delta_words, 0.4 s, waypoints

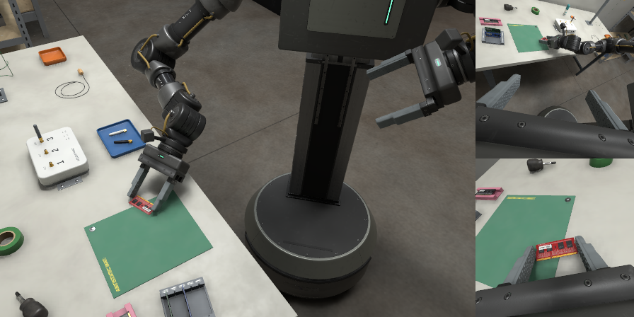R -218 691 616, -46 58 -68, -83 1 56, 67. L 258 395 603, -80 57 18, 6 -22 97, 110. Camera 708, 0 67 74, 100 0 0

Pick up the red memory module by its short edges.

R left 2 up 8 near 6 cw 4 close 2 L right 0
